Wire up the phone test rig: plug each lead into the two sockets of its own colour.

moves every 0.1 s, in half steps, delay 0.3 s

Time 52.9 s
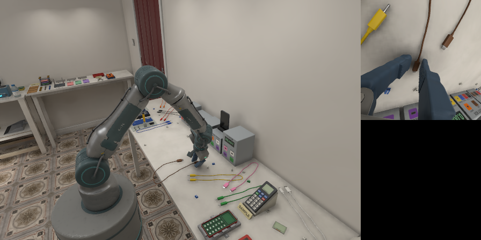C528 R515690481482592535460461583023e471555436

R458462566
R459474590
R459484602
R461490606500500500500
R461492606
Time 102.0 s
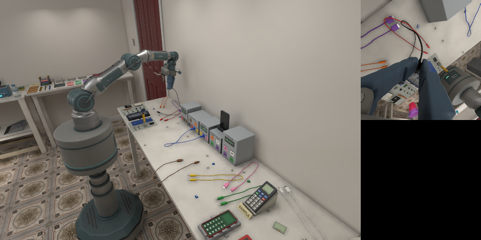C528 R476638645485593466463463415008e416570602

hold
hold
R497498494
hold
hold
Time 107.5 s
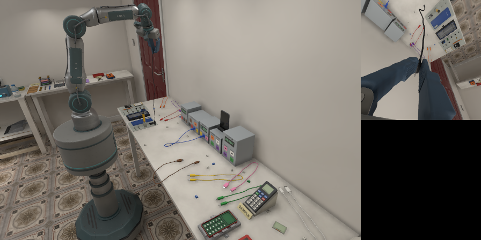C528 R460559600510593536415489552008e365510544

hold
R496496499
hold
hold
hold
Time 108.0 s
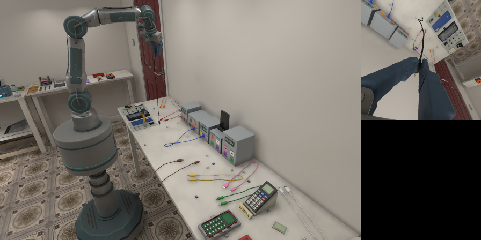C528 R464562592509593535419487556008e367510543

hold
R496500503
hold
hold
hold
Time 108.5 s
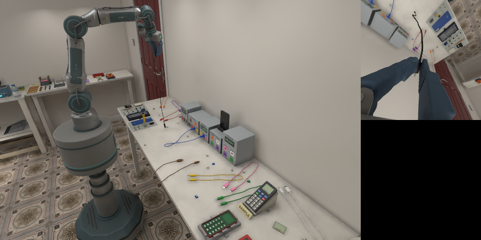C528 R464561592509593535418487556008e367510543

hold
hold
hold
hold
hold
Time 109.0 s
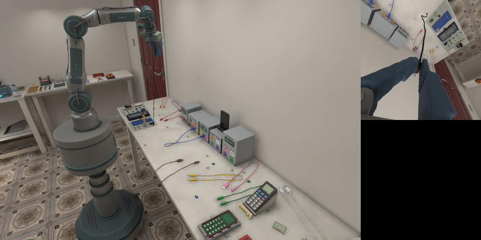C528 R464562593509593535418487556008e367510543

hold
hold
hold
hold
hold
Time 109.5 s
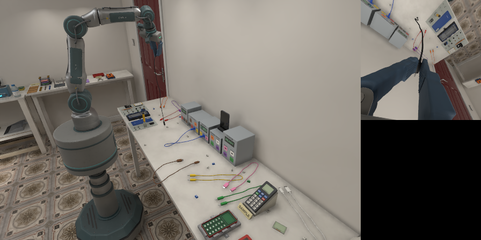C528 R464562593509593535418487556008e367510543

hold
hold
hold
hold
hold
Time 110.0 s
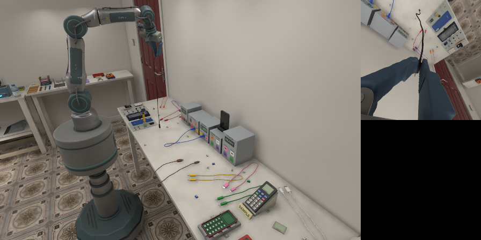C528 R464562593509593535418487556008e367510543

hold
hold
hold
hold
hold
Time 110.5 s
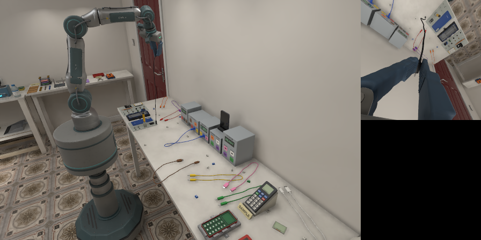C528 R464562593509593535418487556008e367510543

hold
hold
hold
hold
hold
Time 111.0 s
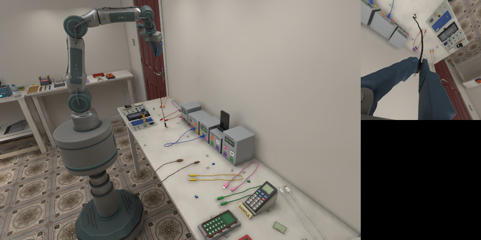C528 R464562593509593535418487556008e367510543

hold
hold
hold
hold
hold
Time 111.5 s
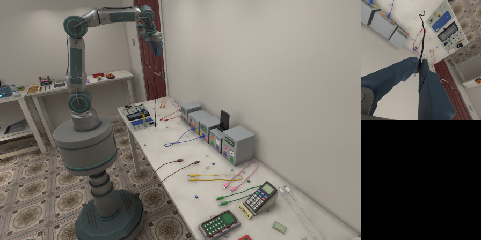C528 R464562593509593535418487556008e367510543

hold
hold
hold
hold
hold
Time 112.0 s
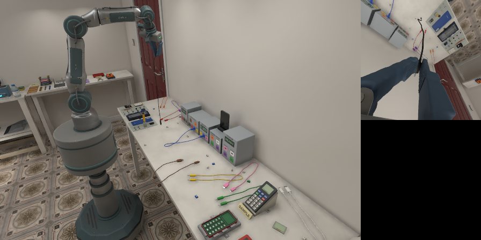C528 R464562593509593535418487556008e367510543

hold
hold
hold
hold
hold
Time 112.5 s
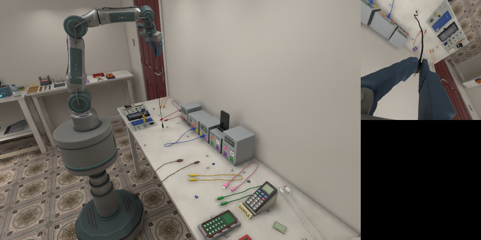C528 R464562593509593535418487556008e367510543

hold
hold
hold
hold
hold
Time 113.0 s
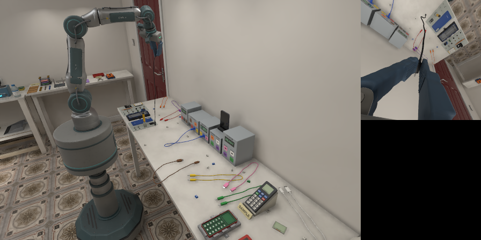C528 R464562593509593535418487556008e367510543

hold
hold
hold
hold
hold
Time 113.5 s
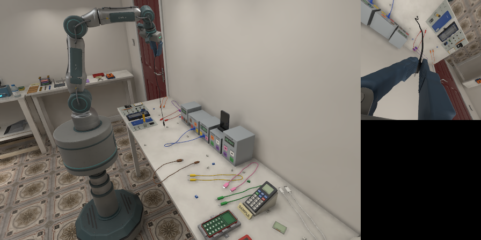C528 R464562593509593535418487556008e367510543

hold
hold
hold
hold
hold
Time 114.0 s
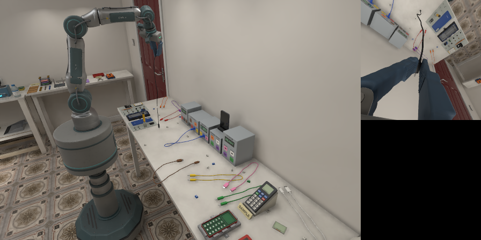C528 R464562593509593535418487556008e367510543

hold
hold
hold
hold
hold
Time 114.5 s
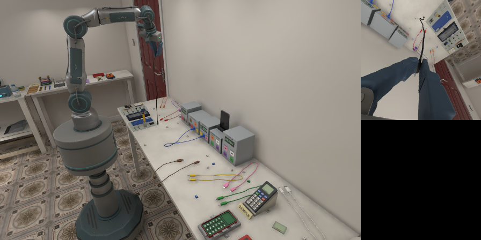C528 R464562593509593535418487556008e367510543

hold
hold
hold
hold
hold
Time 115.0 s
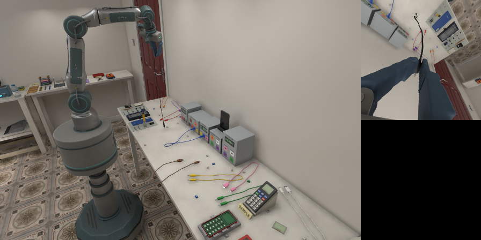C528 R464562593509593535418487556008e367510543

hold
hold
hold
hold
hold
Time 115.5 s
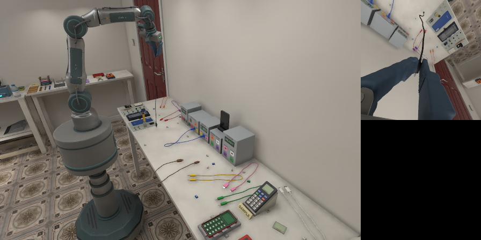C528 R464562593509593535418487556008e367510543

hold
hold
hold
hold
hold
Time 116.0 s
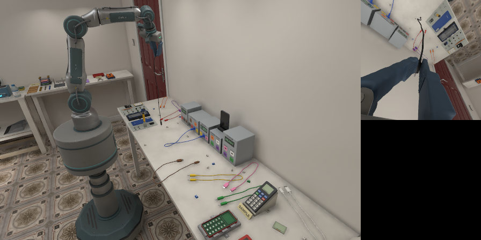C528 R464562593509593535418487556008e367510543

hold
hold
hold
hold
hold
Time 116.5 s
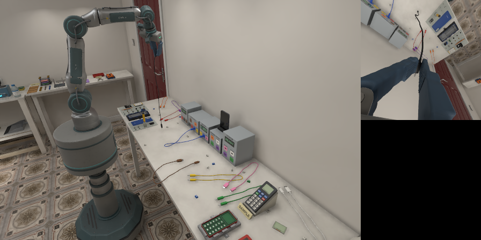C528 R464562593509593535418487556008e367510543

hold
hold
hold
hold
hold
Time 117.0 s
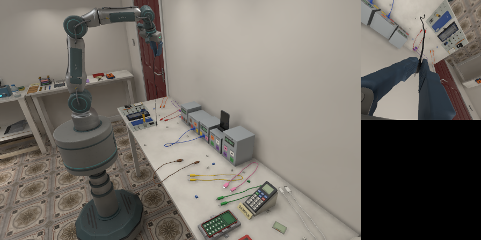C528 R464562593509593535418487556008e367510543

hold
hold
hold
hold
hold
